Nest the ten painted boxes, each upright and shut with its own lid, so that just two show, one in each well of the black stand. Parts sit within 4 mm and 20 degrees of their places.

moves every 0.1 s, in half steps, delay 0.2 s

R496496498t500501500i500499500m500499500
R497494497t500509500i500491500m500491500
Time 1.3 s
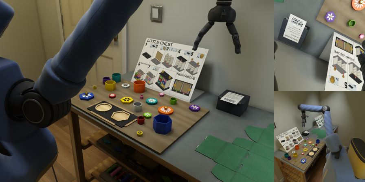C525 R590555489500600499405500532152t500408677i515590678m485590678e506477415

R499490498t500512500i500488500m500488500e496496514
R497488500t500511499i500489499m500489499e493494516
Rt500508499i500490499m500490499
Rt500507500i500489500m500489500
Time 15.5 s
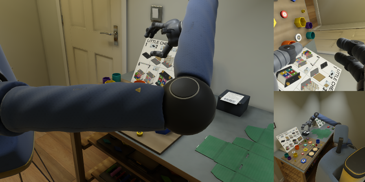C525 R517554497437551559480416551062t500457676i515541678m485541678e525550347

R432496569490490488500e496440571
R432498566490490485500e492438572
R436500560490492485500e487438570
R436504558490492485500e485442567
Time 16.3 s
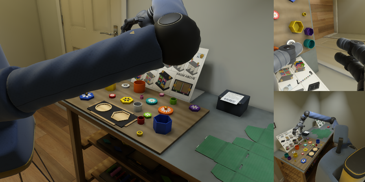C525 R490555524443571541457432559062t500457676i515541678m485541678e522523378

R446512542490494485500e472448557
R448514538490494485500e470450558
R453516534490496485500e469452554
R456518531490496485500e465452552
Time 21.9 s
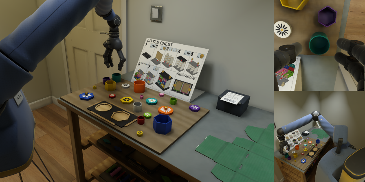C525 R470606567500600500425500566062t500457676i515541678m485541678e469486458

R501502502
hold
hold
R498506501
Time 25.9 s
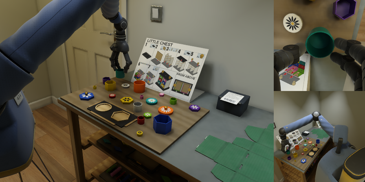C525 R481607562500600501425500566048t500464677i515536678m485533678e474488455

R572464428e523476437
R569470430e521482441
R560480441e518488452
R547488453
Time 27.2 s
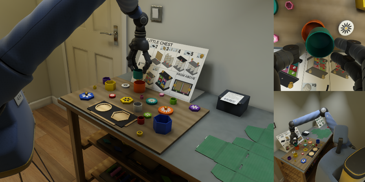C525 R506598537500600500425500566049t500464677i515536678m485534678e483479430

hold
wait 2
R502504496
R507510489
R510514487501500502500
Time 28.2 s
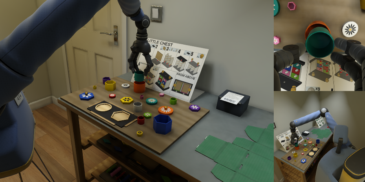C525 R508601534499600501425499566049t500464677i515536678m485534678e486481428

R498510501
R497514500
R497518500
R497520503
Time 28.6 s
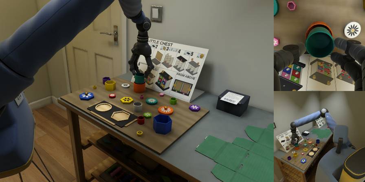C525 R509604534498600501425498566049t500464677i515536678m485534678e488483427

R497520503e505512509
R496520501e505510509
R497518500
R498514501
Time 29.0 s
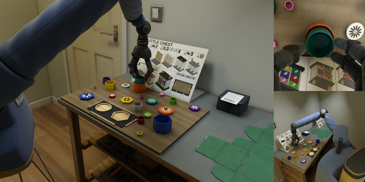C525 R509609534498600501425498566049t500464677i515536678m485534678e489485428

R498508501
hold
hold
hold
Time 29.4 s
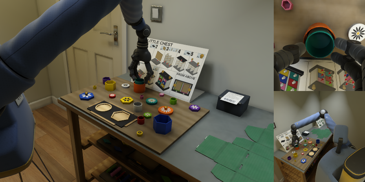C525 R509612534498600501425498566049t500464677i515536678m485534678e490486429

Rt500493501i500505501m500505501
hold
Rt500493501i500505501
Rt500495500i500504500m500504500
Rt500497499
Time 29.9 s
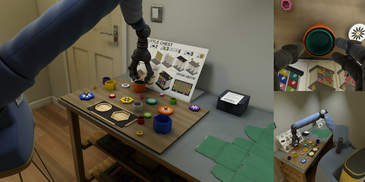C525 R509612534498600501425498566057t500459678i515539679m485537678e490486428

Rt500497499i500502499m500503500
Rt500497499i500502499m500503499
Ri500503499m500503499
Ri500504500m500503500
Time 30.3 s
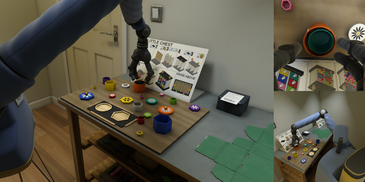C525 R509612534498600501425498566065t500454677i515543679m485540679e490486428

Ri500504500
Ri500503500
Rm500501500
R497498500i500499500m500503500
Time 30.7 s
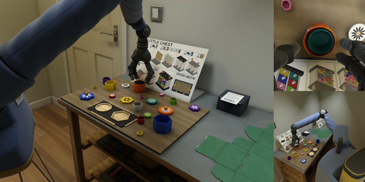C525 R509612534498600501425498566071t500452677i515547678m485544678e490486428

R493498495499500498500
R490500490497500497500
R489508493
R493516498
R497520500
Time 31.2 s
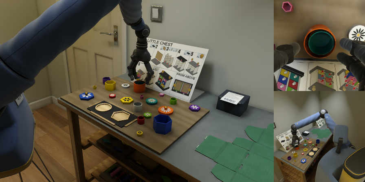C525 R508612533499600501425499566072t500452677i515547678m485546678e490486428

R498518501
R498512501
R497508500
hold
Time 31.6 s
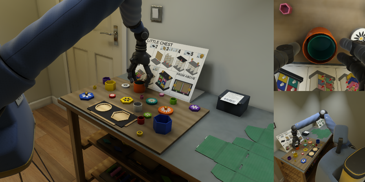C525 R507616533500600500425499566072t500452677i515547678m485547678e491488429

hold
R497498503
hold
Rt500504500i500496500m500496500
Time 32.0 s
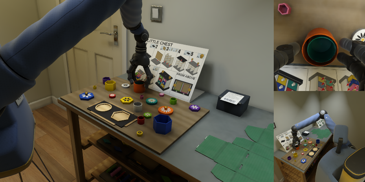C525 R507618532500600500425499566072t500452677i515547678m485547678e492488429

Rt500505500i500495500m500495500
Rt500505500i500495500m500495500
Rt500505500i500495500m500495500
Rt500502499i500498499m500498499
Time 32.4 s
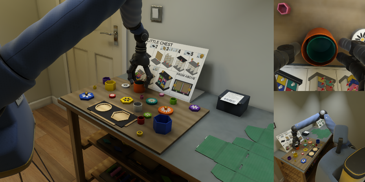C525 R507618533500600500425499566067t500455677i515544679m485544678e492488429

Rt500506499i500495499m500495499
Rt500511498i500492498m500492498
Rt500512498i500491499m500491499
Rt500513498i500490499m500491499
R498494501m500490499
R498492501m500491499
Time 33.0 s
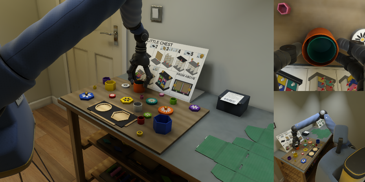C525 R507618533500600500425499566059t500459676i515540678m485540678e492488429

R497486500t500511498
R495480497t500510498i500491498
R487474487m500492498
R477472475i500492499m500492499e492478478
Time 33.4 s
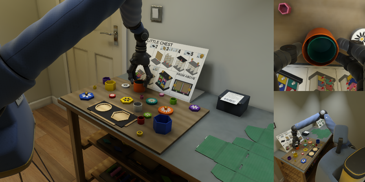C525 R507616533500600500425499566059t500459676i515540678m485540678e492488429

R463476458t500509499m500493499
R451480444t500510498
R444486432
R439490426e505478439
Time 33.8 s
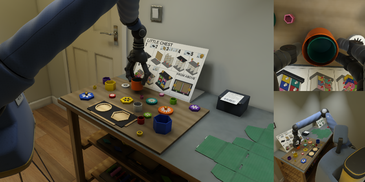C525 R503611527500600501425500566059t500459676i515540678m485540678e490483423

R438494424e503480441
R436496426e503484441
R438496427
R436498426
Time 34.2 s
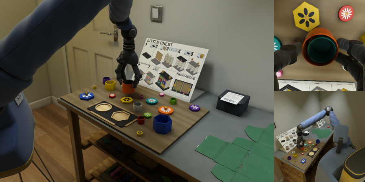C525 R491610512500600501425500566059t500459676i515540678m485540678e491478409

R436500426
R438500427e499490449
R445500436
R453500446
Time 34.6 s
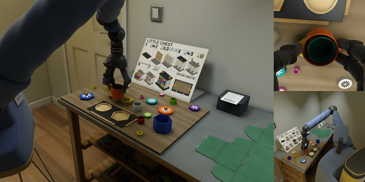C525 R477610496500600501425500566059t500459676i515540678m485540678e492476396

R464500460
R473500470
R484498484
hold
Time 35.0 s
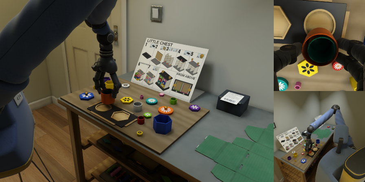C525 R468610484500600501425500566059t500459676i515540678m485540678e491474387

hold
hold
R490506490e499498498
R482512481e501500494
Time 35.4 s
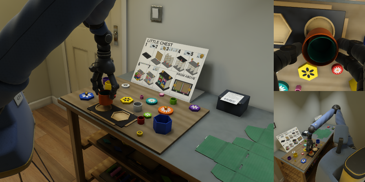C525 R466610482500600501425499566059t500459676i515540678m485540678e491474386

R484514484e505506496
R491514492e508512501
R496512498e508510504
R497510500e508510504
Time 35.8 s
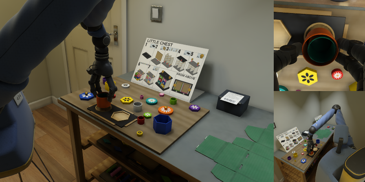C525 R464612479500600500425499566059t500459676i515540678m485540678e491473385

R497510500e508510504
R497512500e508510504
Re505508503
hold
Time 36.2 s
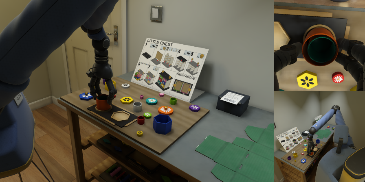C525 R463615478500600500425499566059t500459676i515540678m485540678e492475386

hold
Rt500507499i500494499m500494499
Rt500502500i500498500m500498500
Rt500499500i500501500m500501500
Rt500498500i500502500m500502500
Rt500497500i500504500m500504500
Rt500496500i500504500m500504500
Rt500494500i500506500m500506500
hold
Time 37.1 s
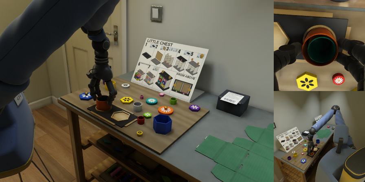C525 R463616478500600500425499566064t500456677i515543678m485542678e493475387

hold
hold
hold
hold
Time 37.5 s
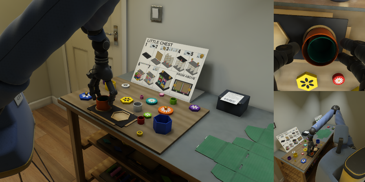C525 R463616478500600500425499566075t500451677i515548678m485548678e493475387

R498494501
R498482501
R497472500
R497468500
R496470501499500498500
R497480503
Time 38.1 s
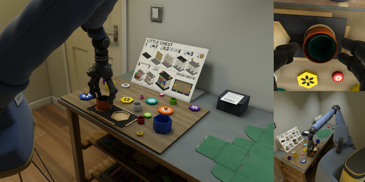C525 R463613478500600501425499566075t500451677i515548678m485548678e492474385

hold
R498498501
hold
R498496501t500504500i500496500m500496500
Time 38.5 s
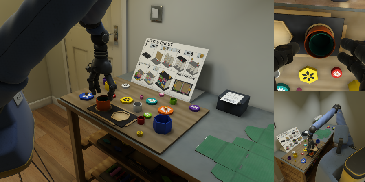C525 R463609478500600500425500566075t500451677i515548678m485548678e490472384

R495486504t500512500i500488500m500488500
R495478509t500512500i500488500m500488500
R489478527t500512500i500488500m500488500
R482484548t500512500i500487500m500488500e489492540
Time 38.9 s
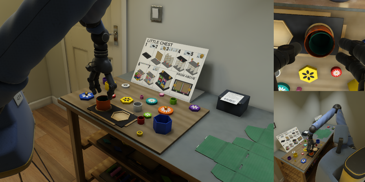C525 R463608479500600500425500566062t500457677i515542678m485541678e490472383

R475496570t500512500i500487500m500488500e489496569
R469504585t500502500i500498500m500498500e492504584
R465514596t500506499i500495499m500495499e493514599
R463518600t500501500i500498500m500499500e491518603
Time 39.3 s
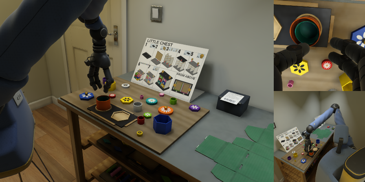C525 R459606490500600500425500566033t500472677i515527679m485527678e487470392

R463520603t500506499i500494499m500495499e487520604
R463522603t500502500i500497500m500498500e483522602
R463524603t500503499i500498499m500498499e482528601
R465524599t500507498i500495499m500495499e479528595
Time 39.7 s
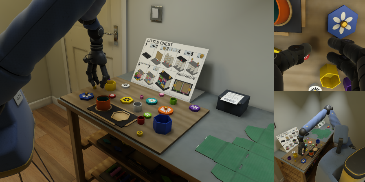C525 R453610512500600499425501566027t500475676i515524678m485525678e484473415

R469522588t500501500i500499500m500499500e479528582
R473520577t500503500i500497500m500498500e480526571
R479514559t500496502i500502501m500501501e485520551
R485508541e492514535
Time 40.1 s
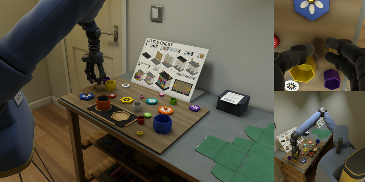C525 R446615532500600499425501566020t500479675i515521677m485522677e479478436

R491504520t500497501e498510517
Re503506503
Ri500501500
hold
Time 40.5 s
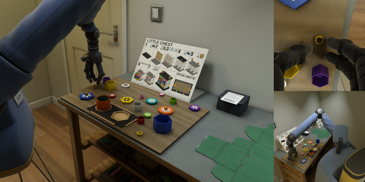C525 R443617539500600500425501566024t500476677i515522678m485523678e476481445

R499500498
R499512498
R500524500
R500524500
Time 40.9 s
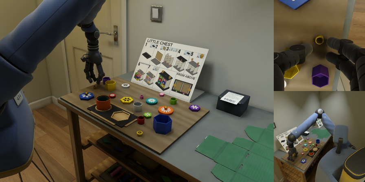C525 R444618539500600500425500566025t500476677i515523678m485523678e476481444

R499516498
R497512500
R497512500
R497510500e504506505
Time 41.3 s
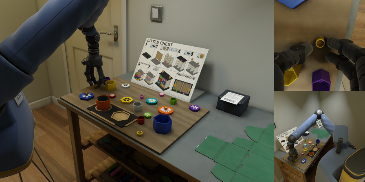C525 R444623539500600500425500566025t500476677i515523678m485523678e477484446

R497508500e503504503
Re501502502
hold
hold
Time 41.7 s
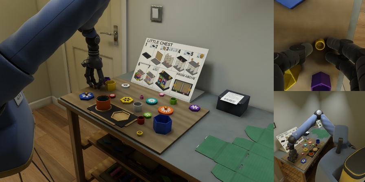C525 R444625539500600500425500566025t500476677i515523678m485523678e478485447

Rt500505500i500495500m500495500
hold
Rt500505500i500495500m500495500
Rt500501500i500499500m500499500
Rt500504499i500497499m500497499
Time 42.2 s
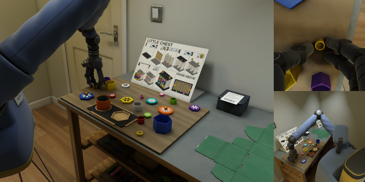C525 R444625539500600500425500566018t500479677i515520678m485520678e478485447

Rt500506498i500495499m500496499
hold
R500494500i500495498m500497499
R500488500t500504499i500494498
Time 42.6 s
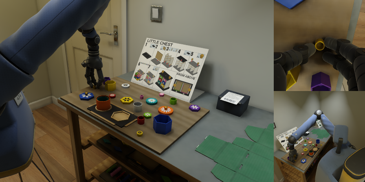C525 R444625539500600500425500566012t500483676i515518678m485517677e478485447

R499482498m500498500
R502474493
R510466484m500499500
R523464465e512478454
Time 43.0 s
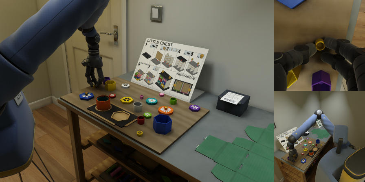C525 R444623539500600500425500566010t500484676i515517678m485514677e477484446

R540466444i500495499e521476434
R553472428t500503499m500501500e531478421
R559478421t500502499e534482412
R561484416i500496498e533486411
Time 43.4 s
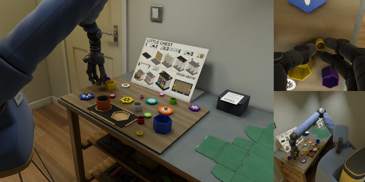C525 R449616532501600500425500566009t500484676i515518678m485513677e479479437

R562486415e530488408
R562488415i500496498e528490407
R562492415t500503499i500495498e524494410
R562494415t500504499i500494498m500499500e522496410
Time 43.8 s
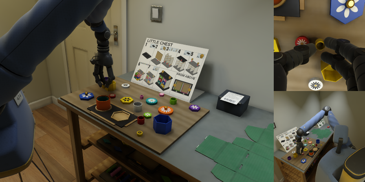C525 R462613514500600501424500566010t500483676i515518678m485514677e486476417

R564494414t500505499e519496409
R562494415e517498411
R561496416e514502413
R562496415t500503499i500495499e510504411
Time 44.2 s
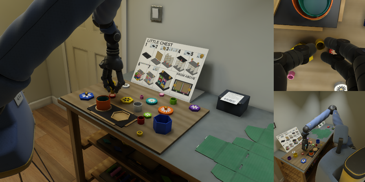C525 R476611495500600501425499566009t500484676i515517678m485513677e491474396

R562498415t500502499i500496499m500501500e507506411
R562498415t500501500m500502501e505508415
R562500415t500500499i500496499e504510417
R557502422i500497499m500502501e502510423
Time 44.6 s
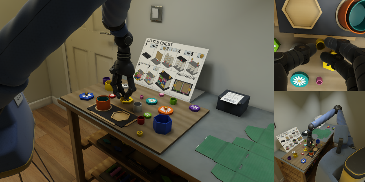C525 R489611476500600501425499566009t500484677i515518678m485513677e493475376

R549502434t500500499e502510436
R538504448t500502500i500497499e509520448
R526510463t500504499i500495498m500499499e524538457
R513510479t500506498i500494498m500498499e526538471
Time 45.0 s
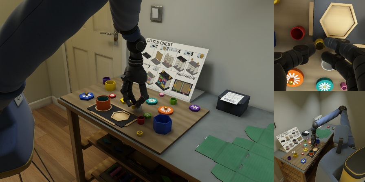C525 R502612459499600501424499566011t500482676i515517678m485515678e493477359

R505504493t500505498e514520489
Rt500504499
Rt500503499i500495498
hold
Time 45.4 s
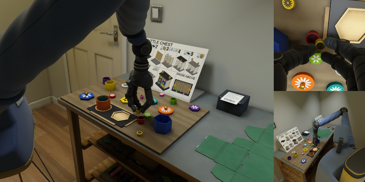C525 R506614454499600500425499566009t500483676i515517678m485514677e497483353

Ri500495499
R500498500i500496499m500501500
R503500495t500502499
R510504490501500502500
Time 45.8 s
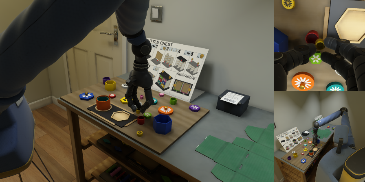C525 R506614454500600500425500566010t500483676i515517678m485513677e497483353

R513508487503500503500i500495498
R511510488t500503499
R508510494501500502500i500494498m500499500
R503508497501500502500t500504499
